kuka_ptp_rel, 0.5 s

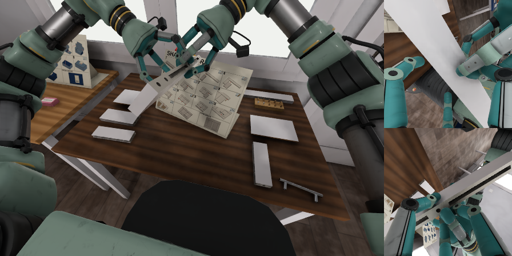R joints 97 3 -61 61 -91 118 89, 448 125 360, -49 60 -64, -34 55 77, 18, tips 0 -25 148, -8 6 136, -16 -1 144. L joints 95 51 -65 95 -78 102 -61, 452 151 333, -13 -75 -65, 16 -66 73, 99, tips 0 58 147, 50 -28 147, -50 -29 147. Torso joints 276. Base. Head 13 48. Camera 104 20 530, 65 15 -75, 23 -97 0

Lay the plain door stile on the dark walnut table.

R: PTP_REL {A1 0.00, A2 0.01, A3 0.02, A4 0.05, A5 0.00, A6 -0.02, A7 0.04}
R: GRIP(2.9)
R: SET_index({index_x 1.2, index_y -7.4, index_z -2.8})
R: SET_middle({middle_x 0.6, middle_y 1.6, middle_z 0.9})
L: PTP_REL {A1 -1.03, A2 -0.62, A3 0.09, A4 -1.63, A5 2.20, A6 1.34, A7 0.51}
L: GRIP(99.7)
